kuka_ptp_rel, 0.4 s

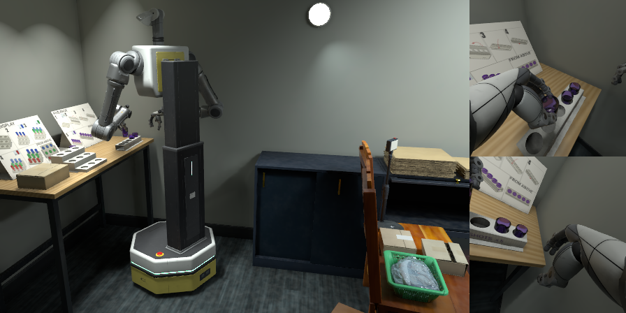R joints -17 33 -27 124 -12 -54 45, 446 -293 110, 21 0 -98, 98 -1 21, 53, tips 13 16 134, 26 85 135, 7 85 135, -11 44 71. L joints 11 19 -53 113 3 -57 68, 485 -51 129, -5 -54 -84, -99 12 -2, 33, tips 14 -25 134, 26 -74 136, 6 -74 135, -11 -47 60. Torso joints 880. Base. Camera -1585 1520 665, 56 -78 -28, -81 -59 1

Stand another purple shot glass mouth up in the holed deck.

R: PTP_REL {A1 -0.04, A2 0.02, A3 -0.01, A4 0.15, A5 -0.03, A6 -0.09, A7 0.00}
L: PTP_REL {A1 2.33, A2 -5.17, A3 -1.11, A4 -8.48, A5 -2.58, A6 3.07, A7 1.33}
L: GRIP(18.0)
L: SET_thumb({thumb_x -1.0, thumb_y 9.2, thumb_z 4.1})
L: SET_index({index_x 0.4, index_y -5.8, index_z 1.4})
L: SET_middle({middle_x 0.9, middle_y -4.7, middle_z 2.2})
